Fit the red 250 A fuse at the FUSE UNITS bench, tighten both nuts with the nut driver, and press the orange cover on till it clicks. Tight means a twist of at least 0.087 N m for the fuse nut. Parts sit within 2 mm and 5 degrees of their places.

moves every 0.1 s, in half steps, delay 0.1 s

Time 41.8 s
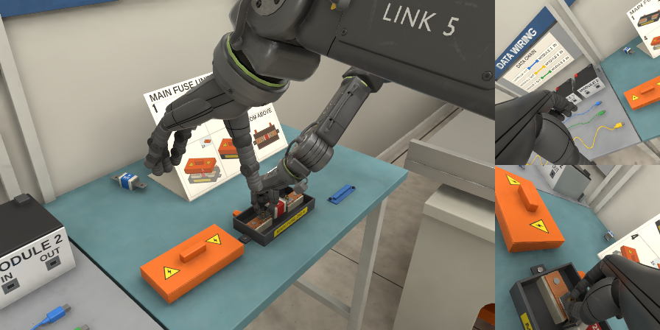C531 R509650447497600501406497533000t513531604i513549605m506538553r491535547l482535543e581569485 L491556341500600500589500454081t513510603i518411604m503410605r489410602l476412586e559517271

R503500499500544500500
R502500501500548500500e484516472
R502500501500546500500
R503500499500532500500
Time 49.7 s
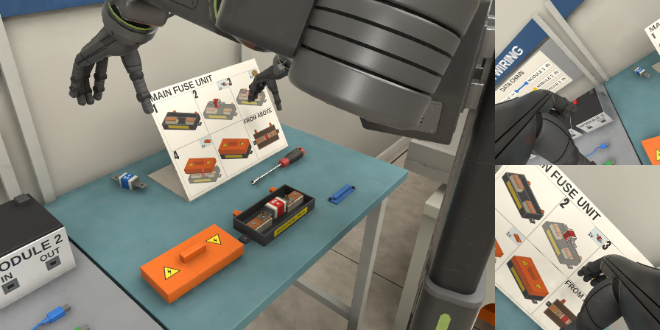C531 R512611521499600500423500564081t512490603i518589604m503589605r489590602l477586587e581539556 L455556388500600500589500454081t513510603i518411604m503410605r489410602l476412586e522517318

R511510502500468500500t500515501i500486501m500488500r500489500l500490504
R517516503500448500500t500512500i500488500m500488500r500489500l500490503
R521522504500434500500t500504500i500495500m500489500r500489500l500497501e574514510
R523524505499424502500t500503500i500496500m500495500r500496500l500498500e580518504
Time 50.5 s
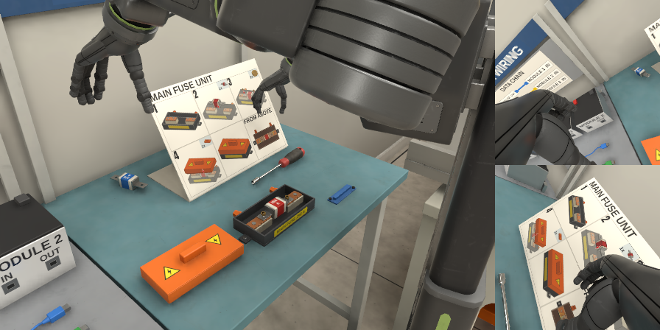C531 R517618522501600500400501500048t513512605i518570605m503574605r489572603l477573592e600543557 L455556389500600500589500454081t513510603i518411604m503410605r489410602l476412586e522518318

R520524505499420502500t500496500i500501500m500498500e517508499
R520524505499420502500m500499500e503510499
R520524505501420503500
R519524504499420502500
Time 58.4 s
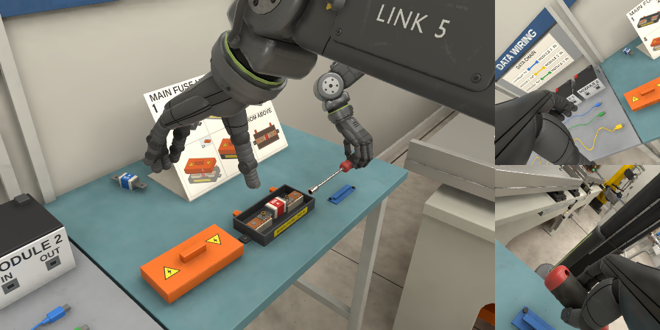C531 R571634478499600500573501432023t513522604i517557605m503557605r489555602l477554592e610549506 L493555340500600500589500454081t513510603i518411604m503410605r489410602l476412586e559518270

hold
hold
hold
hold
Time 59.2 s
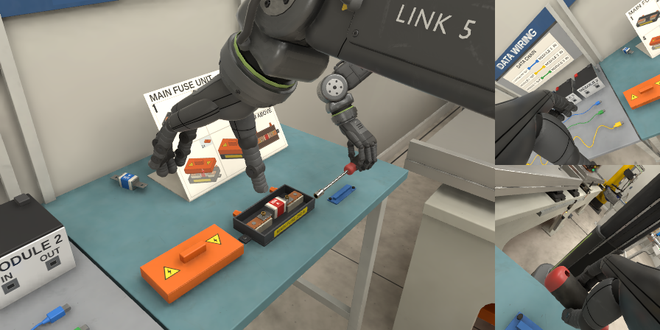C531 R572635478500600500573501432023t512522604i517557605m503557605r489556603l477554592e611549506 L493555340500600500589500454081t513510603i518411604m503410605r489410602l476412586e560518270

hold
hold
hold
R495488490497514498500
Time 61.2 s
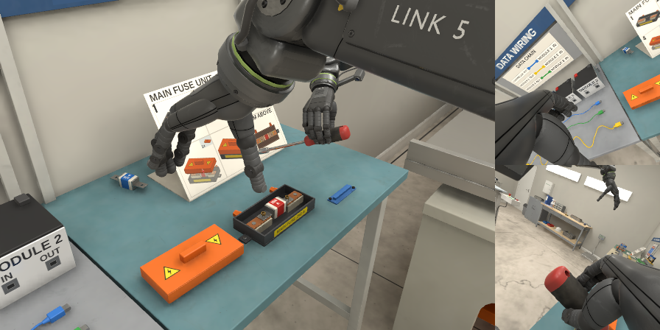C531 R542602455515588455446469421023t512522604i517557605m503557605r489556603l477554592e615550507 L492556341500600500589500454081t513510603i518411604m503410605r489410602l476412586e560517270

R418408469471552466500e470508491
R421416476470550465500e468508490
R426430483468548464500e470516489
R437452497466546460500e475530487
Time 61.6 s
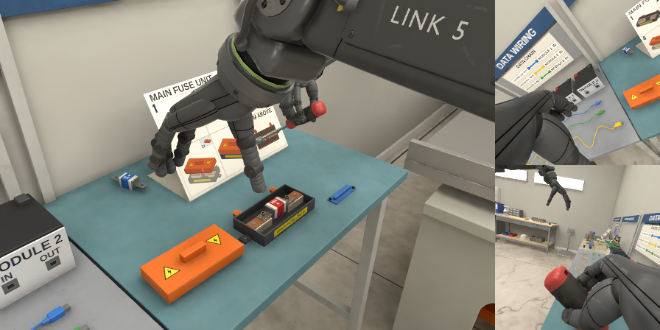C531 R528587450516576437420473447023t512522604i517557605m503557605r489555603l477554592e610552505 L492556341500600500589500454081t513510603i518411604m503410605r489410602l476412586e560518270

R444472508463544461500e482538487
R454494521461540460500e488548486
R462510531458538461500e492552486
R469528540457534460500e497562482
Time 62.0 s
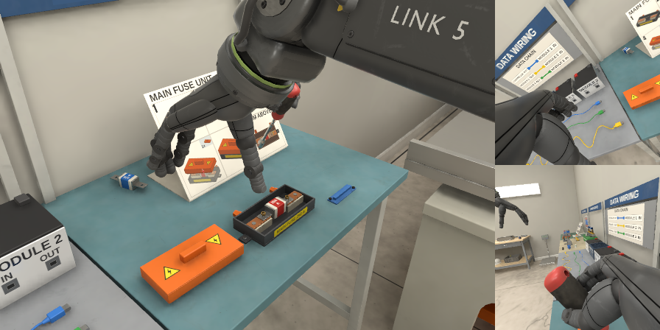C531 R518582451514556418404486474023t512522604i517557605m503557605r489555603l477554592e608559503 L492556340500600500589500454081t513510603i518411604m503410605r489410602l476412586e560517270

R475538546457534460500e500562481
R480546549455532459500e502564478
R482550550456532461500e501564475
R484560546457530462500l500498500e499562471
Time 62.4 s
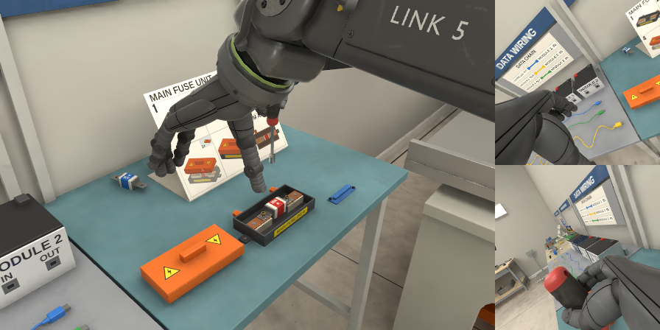C531 R513588458507529404400507495023t512522604i517557605m503557605r489555602l477554592e608570499 L492556341500600500589500454081t513510603i518411604m503410605r489410602l476412586e560517270

R485568540461526467500e495558469
R491572527474518477500e491552469
R497566512e489542472
R501544503e493526481
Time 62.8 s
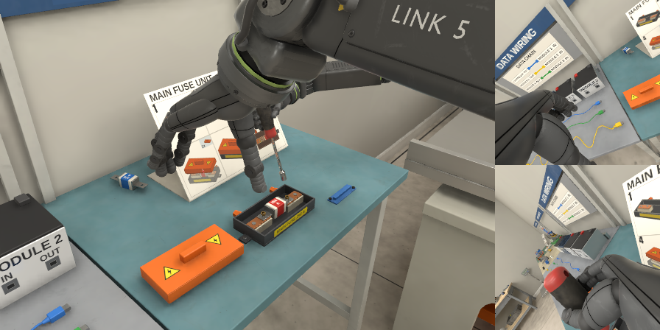C531 R510599465496508400403525506023t512521604i517557605m503557605r489555602l476553592e607579494 L492556341500600500589500454081t513510603i518411604m503410605r489410602l476412586e560517270

Re495512490
hold
hold
hold
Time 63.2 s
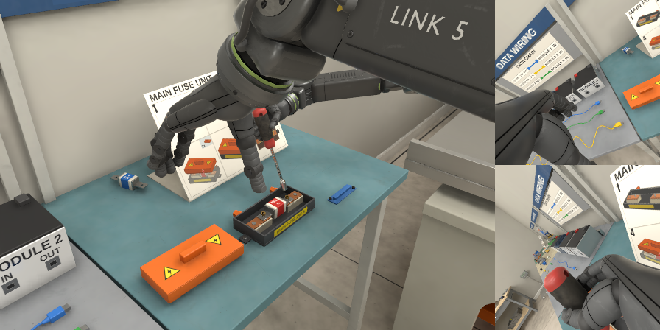C531 R510603465496507400403525506023t512521604i517557605m503557605r489555602l476553592e606581493 L492556341500600500589500454081t513510603i518411604m503410605r489410602l476412586e560517270

R503506499502502497500
R501512498503506495500
R501518498
R502520497
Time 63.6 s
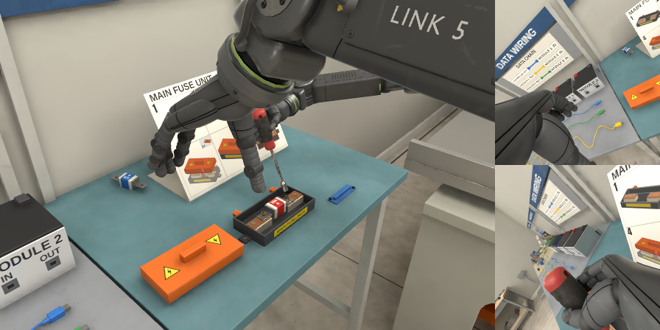C531 R509605465494509401404527509023t512521604i517557605m503557605r489555602l476553592e607581493 L492556341500600500589500454081t513510603i518411604m503410605r489410602l476412586e560517270

R503516499
R503508499t501528490l499500500
hold
hold
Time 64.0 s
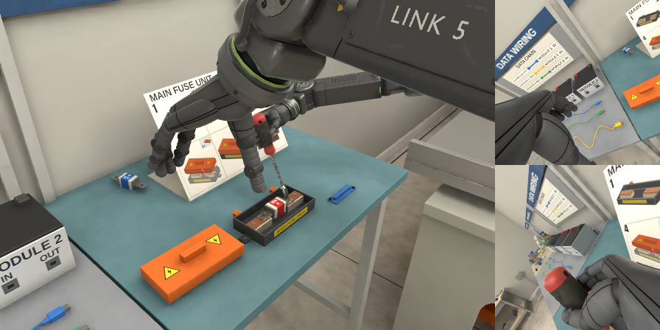C531 R509607464493509401404527509023t512521604i517557605m503557605r489555602l476554592e607582492 L492556341500600500589500454081t513510603i518411604m503410605r489410602l476412586e560517270

hold
R500500500
R500502500500502500500
R500504500
R503504499
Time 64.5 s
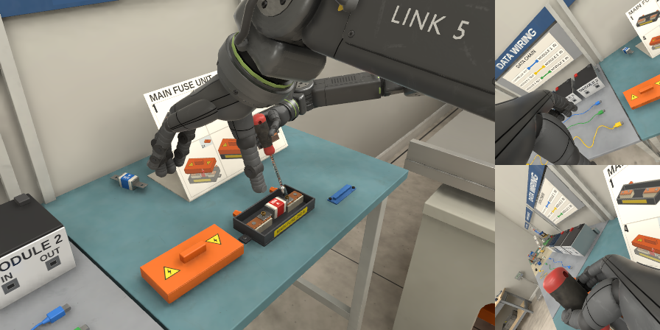C531 R509608465493509401404528510023t512521604i517557605m503557605r489555602l476554592e607582492 L492556341500600500589500454081t513510603i518411604m503410605r489410602l476412586e560517270

R505502499
R510500499
R512500500
R513500498
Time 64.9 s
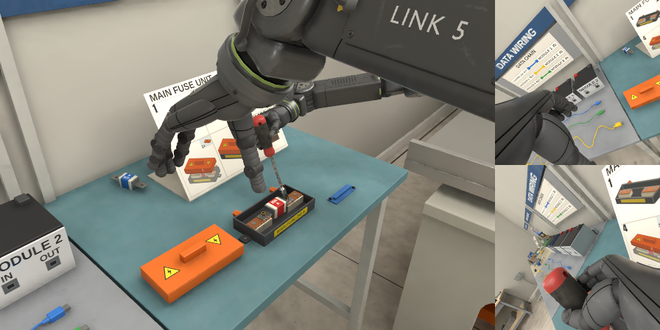C531 R509608464492509401404527510023t512521604i517557605m503557605r489555602l476554592e607583492 L492556341500600500589500454081t513510603i518411604m503410605r489410602l476412586e560517270

R513500498
R514500499
R514498499
R517498499499500502500t502529489i500484495r500494497l501499500
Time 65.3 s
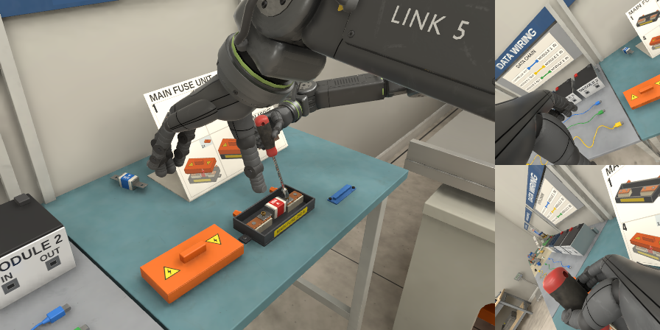C531 R511608464492509401404527510023t512521604i517556605m504556605r489555602l476554592e609583493 L492556340500600500589500454081t513510603i518411604m503410605r489410602l476412586e560517270

R523498497500500507500
R529498499502500513500
R532496498502502515500
R530498497502508515500
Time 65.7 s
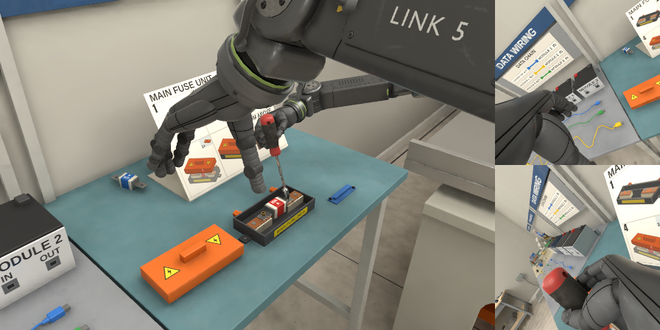C531 R514608464491509401403522510023t512521604i518556605m504556605r489556602l477554592e614584493 L492556340500600500589500454081t513510603i518411604m503410605r489410602l476412586e560517270

R523500500503514511500e545518499
R519500500505520508500i500485495r501495498l499498499e545516499
R513502501505522503500
R512502500506524501500
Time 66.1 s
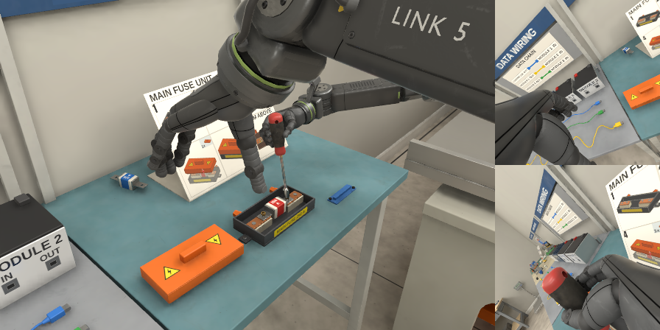C531 R517607464482510402403515519023t512521604i519556605m504556605r489556602l477554592e622587494 L492556340500600500589500454081t513510603i518411604m503410605r489410602l476412586e559518270

R511502502504524500500
R511502502503526502500
R512502500503526502500
R512502500505526503500
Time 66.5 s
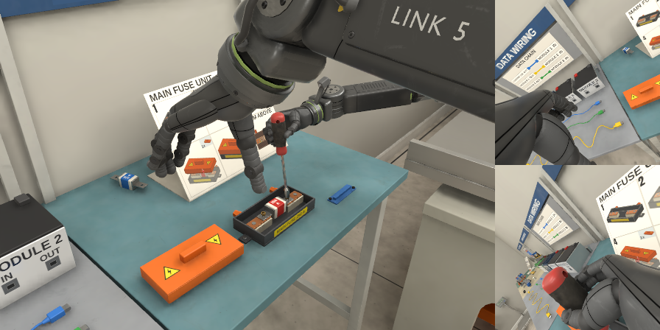C531 R518607464468513406407513534023t512521604i519556605m504556605r490556602l477554591e629587494 L492556340500600500589500454081t513510603i518411604m503410605r489410602l476412586e559518270

R512500500504524505500
R513498498503522507500t504529489
R518498497503520511500
R523498497503516514500
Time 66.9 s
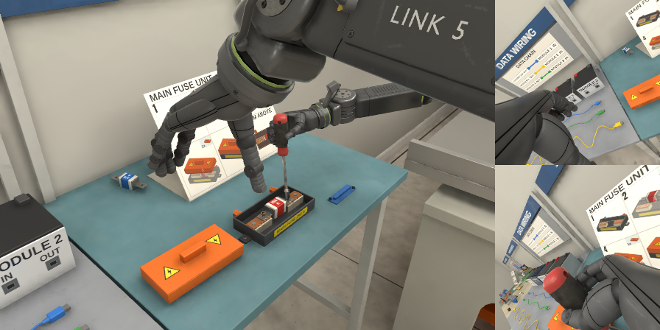C531 R519608464454514412412509547023t512521604i519556605m504556605r490556602l476554591e634588493 L492556341500600500589500454081t513510603i518411604m503410605r489410602l476412586e559517270

R528500496503510518500
R528500496504504521500
R520502498501502517500
R509502501
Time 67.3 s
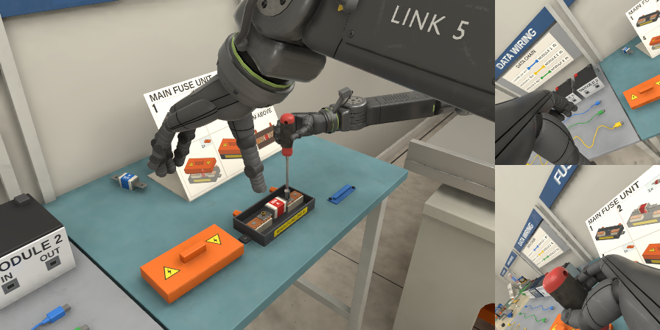C531 R523608463448510415415499552023t513521604i519556605m504556605r490555602l476553591e640596486 L492556341500600500589500454081t513510603i518411604m503410605r489410602l476412586e559517270

hold
hold
hold
hold
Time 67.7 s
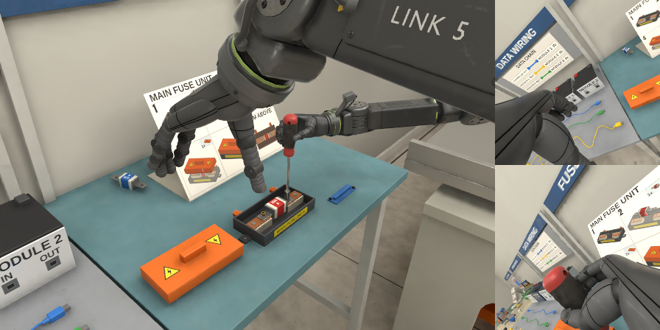C531 R524608464447509415415497553023t513521604i519556605m504556605r490555601l476553591e640597485 L492556341500600500589500454081t513510603i518411604m503410605r489410602l476412586e559518270

hold
Rt502525492i498487496m500493498r500497499l501499500
R505498499t502522493i498488497m500494498
Rt501520494i499489497
Rt501515497i499492498m500496499r500498499
Rt500505499i500497499m500498499r500499500l500499500
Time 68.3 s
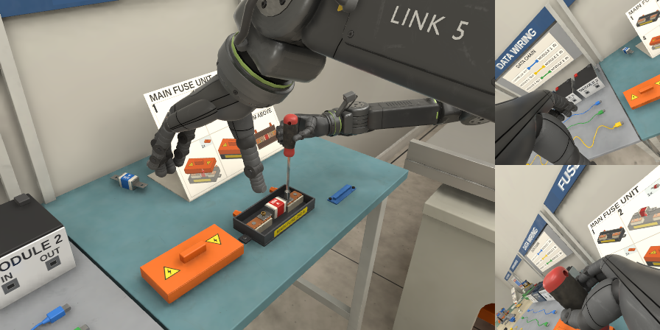C531 R524608463447509416415497553024t513520604i518556605m504556605r489555602l477553591e641597485 L492556341500600500589500454081t513510603i518411604m503410605r489410602l476412586e559517270

Rt501500500i500501500m500501500r500501500l500501500
Rt500499500l500502500
Rt500499500i500502500m500502500r500502500l500503500
Rt500499500i500502500m500502500r500503500l500503500
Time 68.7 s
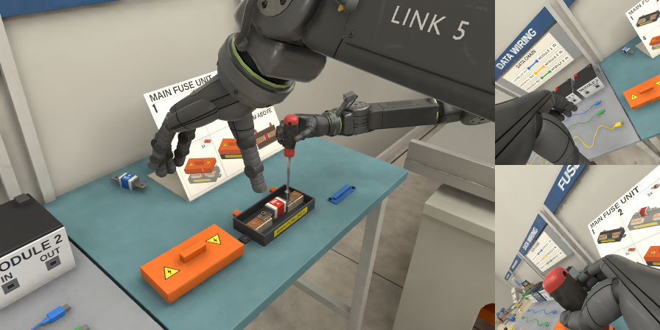C531 R524608463447509415415497553028t513518605i518558605m503558605r489557602l477555591e641597485 L492556341500600500589500454081t513510603i518411604m503410605r489410602l476412586e559517270

Rt500495499i500506500m500506500r500506500l500507500
Rt500491500i500511500m500511500r500511500l500514500
Rt500491500i500510500m500510500r500511500l500514500
Rm500507500l500508500
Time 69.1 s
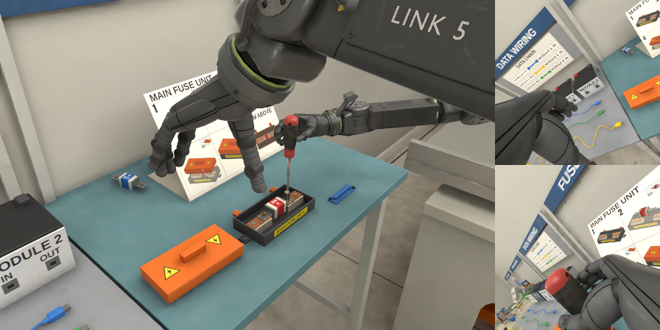C531 R524608463447509415415497553045t513510604i518568605m503568605r489567602l477568592e641597485 L492556341500600500589500454081t513510603i518411604m503410605r489410602l476412586e559518270

Rl500503500
Rl500502500
Rl500502500
hold
R503498499503498499500i499500500
R501492498515490490500r500501500
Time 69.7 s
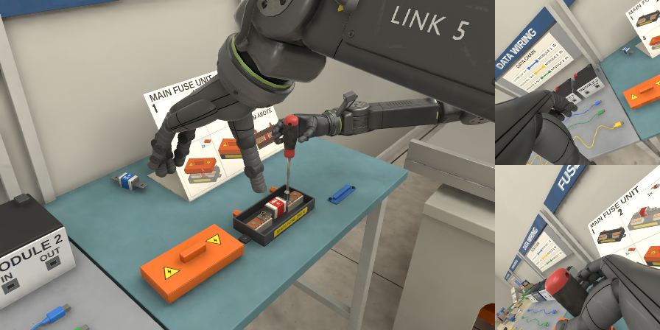C531 R524608463447509415415497552050t513508604i518570605m503571605r489570602l477573592e641597485 L492556341500600500589500454081t513510603i518411604m503410605r489410602l476412586e559518270

R499488497533480480500
R500482500552468468500
R502480504566460461500
R504480509576458460500
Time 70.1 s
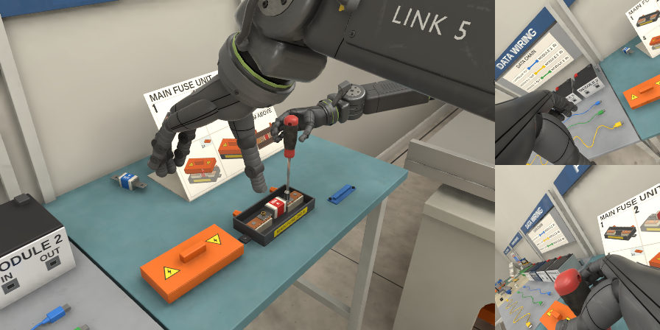C531 R524606462466538414407499536050t513508604i517570605m503571605r489571602l477573592e633578500 L492556341500600500589500454081t513510603i518411604m503410605r489410602l476412586e559518270

R504480509581458463500
R501480505586458466500
R499478502588458471500
R498478499589456477500e422438502
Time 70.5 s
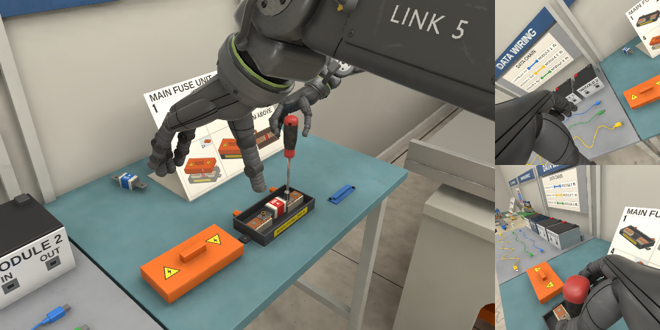C531 R525605463498579439401507512050t513508604i517570605m503571605r489571602l477573592e622560506 L492556341500600500589500454081t513510603i518411604m503410605r489410602l476412586e560517270

R499480497588454483500e421444494
R500482493585450486500e425450489
R501484491581444486500e420454482
R501488491564426480500
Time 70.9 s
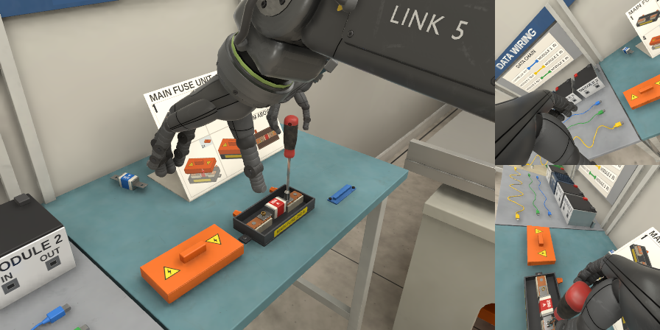C531 R525603464517598488402516489050t513508604i517570605m503571605r489571602l477573592e609551505 L492556341500600500589500454081t513510603i518411604m503410605r489410602l476412586e560517270

R500492493544406473500
R501496491527386472500e430474469
R503496490515376479500e438462472
R506496494507372488500e451454477
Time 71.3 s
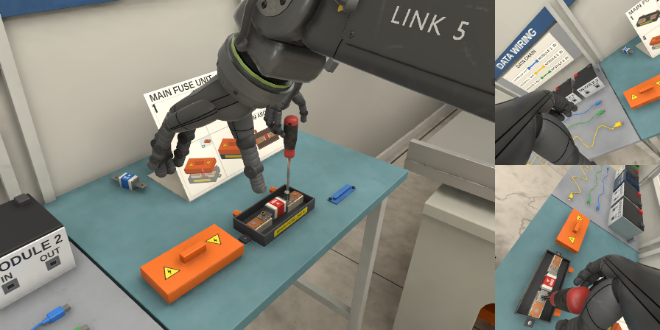C531 R525602464527593524429536439050t513508604i517570605m503571605r489571602l477573592e596546500 L492556340500600500589500454081t513510603i518411604m503410605r489410602l476412586e560517270

R509498496502374497500e463454480 Le496510500
R508496498500394500500e471462482
R507498500499420502500t500503500i500497500m500497500r500497500l500497500e482468487
R504498500499452502500t500509500i500492500m500492500r500491500l500491500 Le496498502
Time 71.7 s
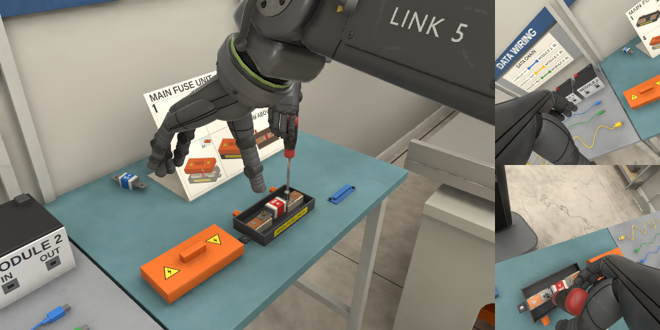C531 R526601464507593537482538409049t513508604i517570605m503570605r489571602l477572592e591539497 L492556340500600500589500454081t513510603i518411604m503410605r489410602l476412586e559518270

Rt500512500i500488500m500488500r500488500l500488500
R502498501500492500500t500511500i500489500m500489500r500489500l500490500
Rt500504500i500498500m500499500r500495500l500495500
Rt500510498i500495499m500498499r500497500l500498500
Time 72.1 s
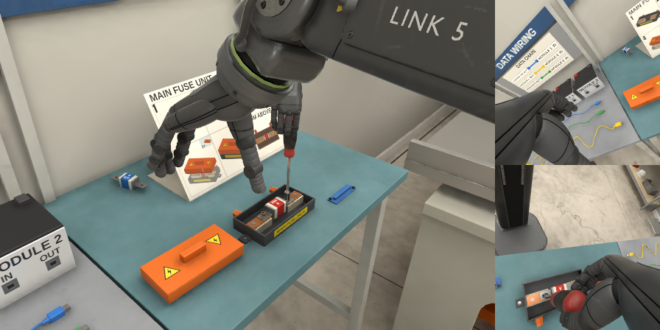C531 R525601464503593537491537408027t513519605i517558606m503559605r489558602l477560592e591537497 L492556340500600500589500454081t513510603i518411604m503410605r489410602l476412586e560517270

Rt501517496i500491498m500496499r500496500l500496500
Rt501517495r500495500l500496500
Ri500489497m500494499l500496500
Ri500488497r500497500l500497500
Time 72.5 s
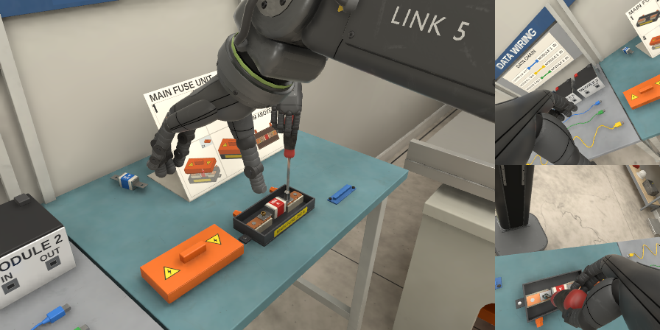C531 R525601464503593537491537408022t513524604i518558605m503559605r489553602l477555592e591537497 L492556340500600500589500454081t513510603i518411604m503410605r489410602l476412586e560517270

R503500502500504500500m500493498
R503500502500522500500
R501500503502548501500
R498498503503582499500
R498498503503608499500t502514496i499491497m500495498
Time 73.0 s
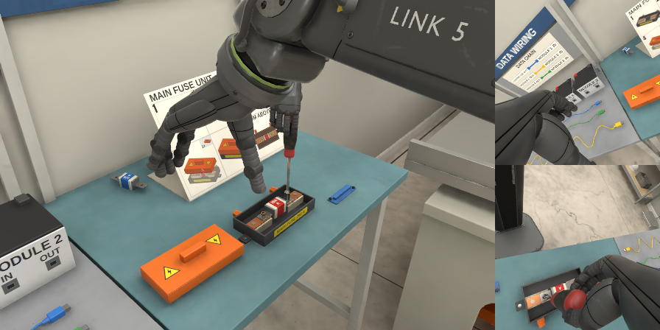C531 R525601464510593536475537411022t512523604i518557605m503558605r489552602l477554592e592537497 L492556340500600500589500454081t513510603i518411604m503410605r489410602l476412586e560518270

R497500505500624500500t502513497i499491498m500495499e516478508
R497500505500630500500
R499500506500632500500
R500500507500632500500
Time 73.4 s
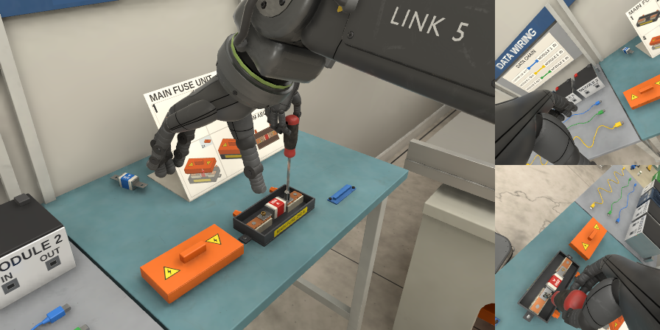C531 R525601464532593520422538451023t512523604i518557605m503558605r489552602l477554592e594533498 L492556340500600500589500454081t513510603i518411604m503410605r489410602l476412586e560518270

R502500508502632501500t502511497i500492498e500472496
R502500508502632501500t502510498i500493499
R505500508500634500500t502509498i499494499m500496499
R505500508500634500500t502508498
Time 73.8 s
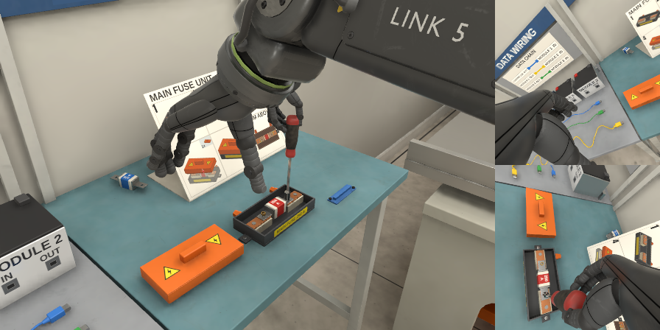C531 R525601464536593491410537522023t512522604i518557606m503558605r489552602l477554592e594529498 L492556340500600500589500454081t513510603i518411604m503410605r489410602l476412586e560518270

R508500507500634500500t502507498e479486485
R508500507500632500500t502506499i500495499m501497499e471470475
R509500505500632500500e463454464
R510500503501632498500t502509498i500494498e463456461
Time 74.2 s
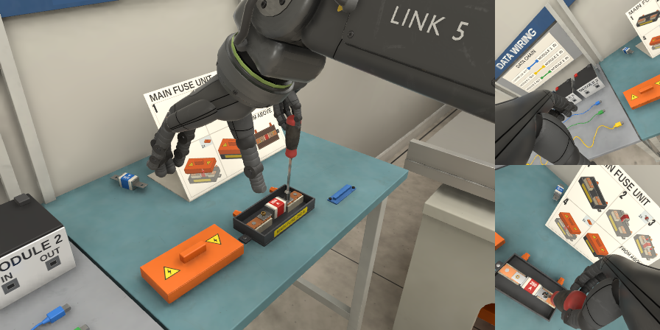C531 R525601465518593467453537580024t513521604i517557606m503558605r489552602l477554592e590524494 L492556341500600500589500454081t513510603i518411604m503410605r489410602l476412586e560517270

R509500501501634498500t502510497e461456456
R509498501500630500500e466472463
R509498501500612500500t502513497i500492498m500496499e472480469
R507498500500586500500t501515496i499490497m500495498e478476470
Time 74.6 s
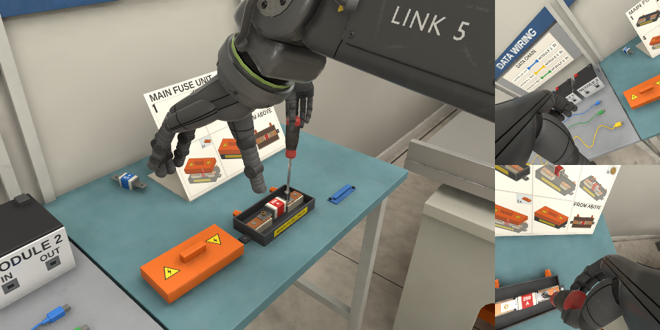C531 R525601465490593464524537590023t514522604i518557605m504558605r489552602l477554592e585518488 L492556340500600500589500454081t513510603i518411604m503410605r489410602l476412586e560517270

R506498501498552499500t501516496m500494498
R504498500
hold
hold
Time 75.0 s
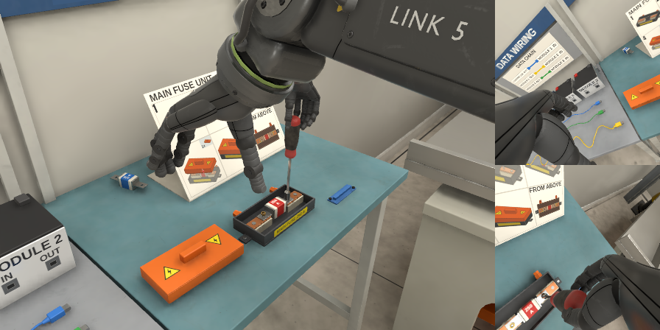C531 R525601465480593469550537578022t513523604i517557605m503558605r489552602l477554592e583516486 L492556340500600500589500454081t513510603i518411604m503410605r489410602l476412586e560517270

Rt502514496i500490498
hold
R500500500t501512497
R496500502
R496500502t500506499i500495499m500497499
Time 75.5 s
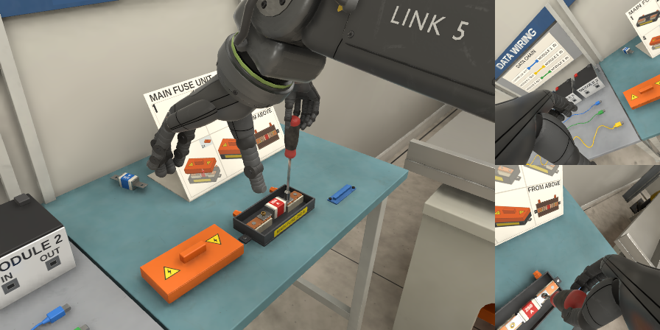C531 R525601465480593469550537578022t513523604i517557605m503558605r489552602l477554592e583516485 L492556340500600500589500454081t513510603i518411604m503410605r489410602l476412586e560517270

R496500502499498502500t500501500i500501500m500501500
R499498502499496502500t500499500r500501500l500501500
R502500501500494500500i500502500m500502500r500502500l500502500
R504500500500484500500t500498500i500502500m500502500r500503500l500503500
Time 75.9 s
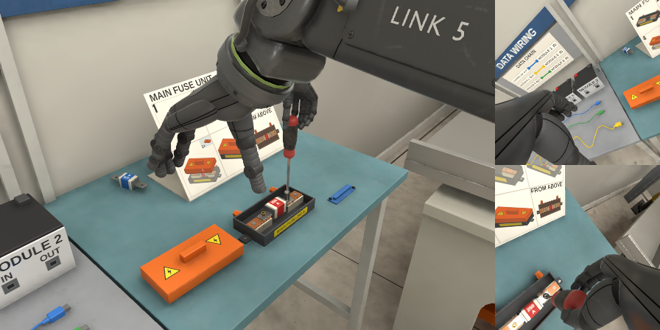C531 R524601465481593468548537579026t513521604i517559605m503559605r489553602l477555592e583517485 L492556340500600500589500454081t513510603i518411604m503410605r489410602l476412586e560517270

R505500499499468502500t500498500i500503500m500503500r500504500l500504500
R504500498499440502500t500492500i500507500m500507500r500512500l500511500e509498508
R501500498499406502500l500511500
R498498499500382500500i500504500m500504500r500509500l500509500e518500516
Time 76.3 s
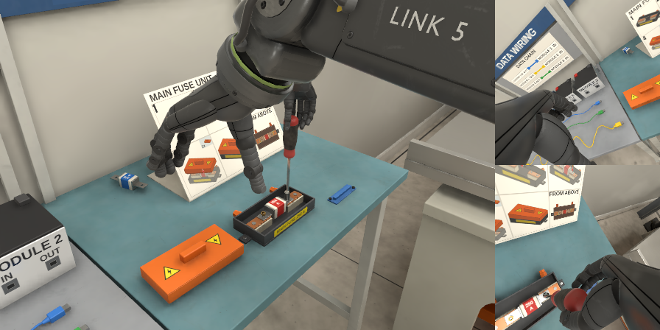C531 R525602465492593463521538590038t513515604i517566605m503566605r489563602l477565592e585516487 L492556340500600500589500454081t513510603i518411604m503410605r489410602l476412586e560517270

R497498498500368500500t499497500
R496498500501366503500e529526534
R497500498501364503500
R499500497499364502500
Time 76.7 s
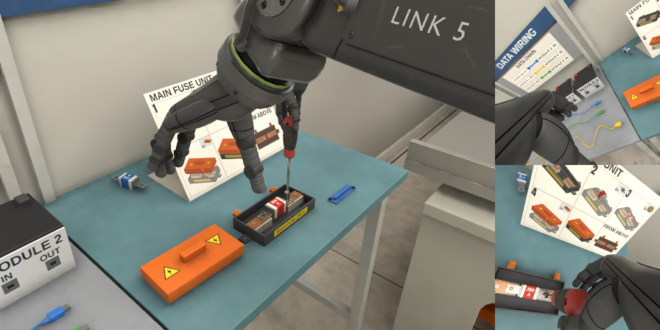C531 R524601464521593469449538578042t512513604i517567605m503567605r489567602l477569592e589519492 L492556340500600500589500454081t513510603i518411604m503410605r489410602l476412586e560517270

R500500496500364500500e522524522
R501498494499364502500
R501498494499364502500
R502498492499364502500e509526512
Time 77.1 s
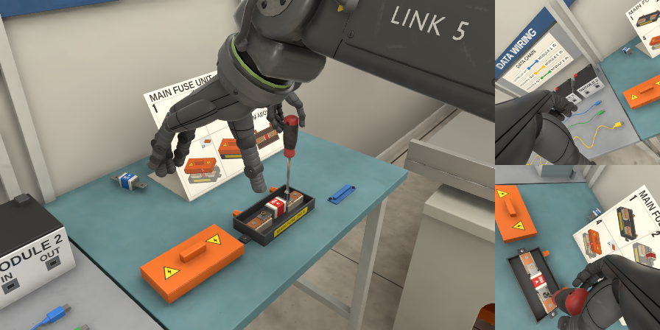C531 R525601464537593494409538515042t512512604i517567605m503567605r489567602l477569592e593524496 L492556340500600500589500454081t513510603i518411604m503410605r489410602l476412586e560518270

R504500493499364502500
R506500494499364502500
R508500495499364502500
R508498498499364502500e489530498
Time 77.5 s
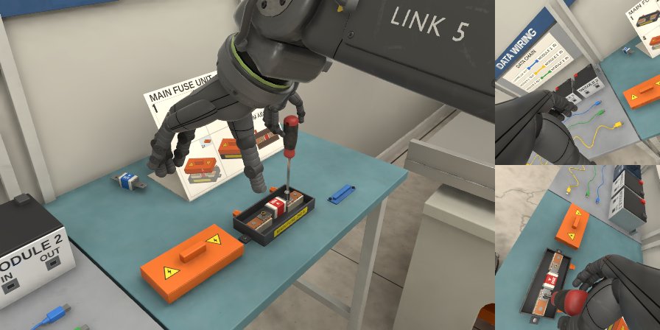C531 R525601464530593523427538443042t512512604i517567605m503567605r489567602l477569592e593530497 L492556340500600500589500454081t513510603i518411604m503410605r489410602l476412586e560518270

R510500499500364500500
R510498499500364500500e478512487
R510500499500362500500e473512483
R509498501499362502500e473488479
